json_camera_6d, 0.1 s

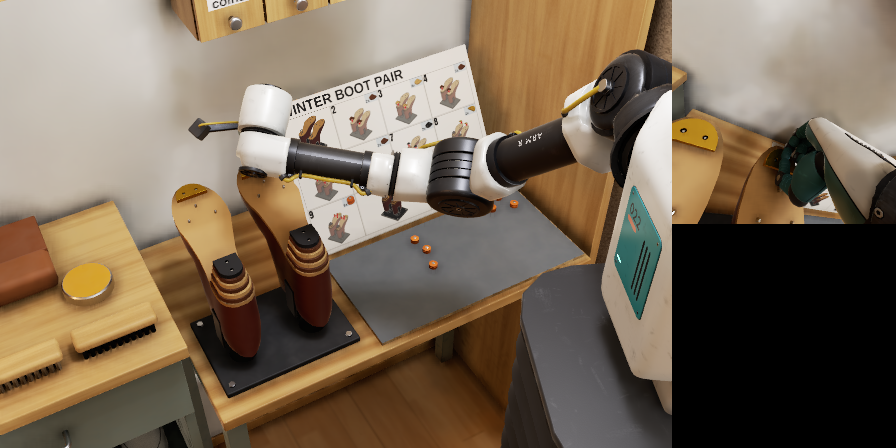R -139 -94 1492, 3 72 69, -24 -67 71, 0, tips 17 40 105, 20 50 105, 7 43 74, -10 40 66, -21 39 59. Base. Camera 1912, -4 -73 -68
{"arm": {"position": [-0.139, -0.094, 1.492], "rotation": [-0.971, 0.183, -0.153, -0.237, -0.666, 0.707], "gripper": 0.000, "thumb": [0.017, 0.040, 0.105], "index": [0.020, 0.050, 0.105], "middle": [0.007, 0.043, 0.074], "ring": [-0.010, 0.040, 0.066], "little": [-0.021, 0.039, 0.059]}, "base": [0.000, 0.000, 0.000]}

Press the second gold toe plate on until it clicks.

{"arm": {"position": [-0.135, -0.079, 1.504], "rotation": [-0.971, 0.191, -0.145, -0.236, -0.653, 0.720], "gripper": 0.000, "thumb": [0.021, 0.061, 0.091], "index": [0.024, 0.031, 0.092], "middle": [0.007, 0.043, 0.071], "ring": [-0.010, 0.040, 0.063], "little": [-0.020, 0.040, 0.056]}, "base": [0.000, 0.000, 0.000]}
